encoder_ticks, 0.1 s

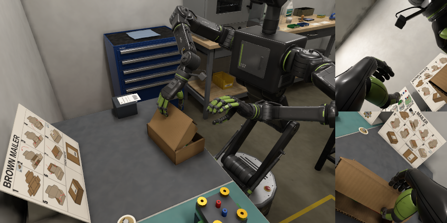R joints 118 14 -122 96 77 -56 87, 543 -17 158, -1 1 -100, 100 2 -1, 55, tips 15 12 124, 21 82 126, 4 82 125, -13 82 122, -27 83 110. L joints 88 65 -118 132 -52 -69 110, 505 189 237, 95 -11 -31, -28 24 -93, 40, tips 15 -20 124, 21 -75 125, 4 -74 125, -12 -75 122, -28 -77 109. Torso joints 421. Base. Camera 964 650 687, -42 -71 -56, -85 53 -3
3392,2207,659,3135,2923,1406,3039,55,15,12,124,21,82,126,4,82,125,-13,82,122,-27,83,110,3047,2788,708,3554,1451,1265,3302,40,15,-20,124,21,-75,125,4,-74,125,-12,-75,122,-28,-77,109,421,0,0,2048

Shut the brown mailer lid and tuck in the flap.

3393,2203,622,3241,2730,1390,3237,52,15,14,125,21,81,126,4,82,125,-12,82,122,-27,83,109,3047,2787,708,3552,1452,1265,3303,40,15,-19,124,21,-75,125,4,-74,125,-12,-75,122,-28,-77,109,421,0,0,2048
